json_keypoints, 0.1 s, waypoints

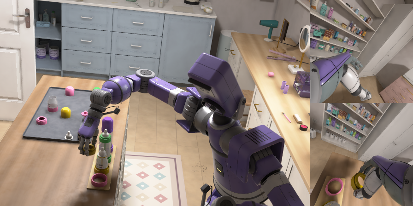R 495 -311 167, 1 0 -100, 80 60 0, 48, tips 15 12 124, 24 75 125, 7 75 125, -11 43 56. L 504 265 230, 66 -63 -40, -68 -73 2, 78, tips 15 0 124, 24 -94 125, 6 -93 125, -10 -41 66. Base. Camera 1054 1030 1155, -48 -75 -46, -86 49 10
{"right": {"points": [493.7, -310.2, 287.0, 467.5, -331.0, 166.8, 522.0, -290.5, 167.1], "thumb": [14.8, 12.4, 124.1], "index": [24.2, 75.2, 125.2], "middle": [6.5, 75.4, 125.2], "ring": [-10.8, 42.8, 55.8]}, "left": {"points": [424.5, 340.4, 278.8, 470.5, 229.0, 231.2, 537.6, 300.5, 229.6], "thumb": [15.2, -0.3, 124.2], "index": [23.8, -93.5, 125.2], "middle": [5.9, -93.2, 124.9], "ring": [-9.8, -40.5, 66.1]}, "base": [0.0, 0.0, 0.000]}

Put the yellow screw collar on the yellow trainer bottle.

{"right": {"points": [453.2, -328.1, 294.1, 431.7, -343.5, 174.1, 474.5, -311.7, 174.2], "thumb": [15.8, 25.8, 122.6], "index": [23.4, 69.2, 124.2], "middle": [6.4, 67.8, 123.2], "ring": [-10.3, 42.5, 56.1]}, "left": {"points": [433.1, 299.7, 264.6, 463.0, 182.0, 219.3, 539.4, 243.0, 216.8], "thumb": [15.0, -0.1, 124.2], "index": [23.8, -93.3, 125.2], "middle": [6.3, -94.5, 125.3], "ring": [-9.8, -40.5, 65.8]}, "base": [-0.3, -0.5, 0.000]}
